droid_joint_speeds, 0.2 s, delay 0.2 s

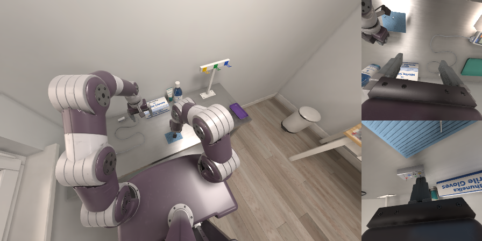R joints -14 33 79 59 37 -34 -9, 499 -160 37, 65 -19 -74, 28 96 0, 0. L joints -18 32 8 97 0 43 18, 463 57 253, 0 0 -100, 0 100 0, 94. Torso joints 816. Camera 8 -23 858, 50 -18 -85, -33 -94 0

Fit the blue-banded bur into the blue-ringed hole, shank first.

[0.03, -0.16, 0.04, 0.12, -0.03, 0.00, 0.01, 1.00, 0.00, 0.00, 0.00, 0.00, 0.00, 0.00, 0.00, 0.00, 0.000]
